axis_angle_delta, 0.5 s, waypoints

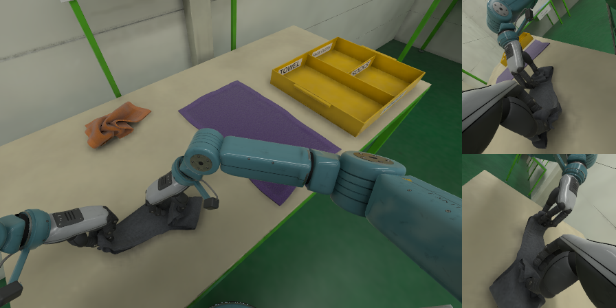R 390 122 33, 0 0 -100, -5 100 0, 27, tips 15 26 124, 21 68 125, 4 67 125. L 326 254 52, 0 0 -100, -61 79 0, 1, tips 14 -33 125, 20 -49 125, 4 -49 125. Base. Head -5 52. Camera 144 -6 554, 62 -5 -79, -8 -100 0

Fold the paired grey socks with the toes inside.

right position: -0.2 4.4 0.3; rotation: -0.25 -0.32 -0.91 0.1; gripper: 2.8; thumb: 0.0 0.0 0.0; index: 0.0 0.0 0.0; middle: 0.0 0.1 0.0
left position: 0.0 0.0 0.0; gripper: 0.0; thumb: 0.3 -2.0 -0.7; index: 0.0 1.1 -0.5; middle: 0.1 0.6 -0.3
base: 0.0 0.0 0.0
head: 0.1 0.0
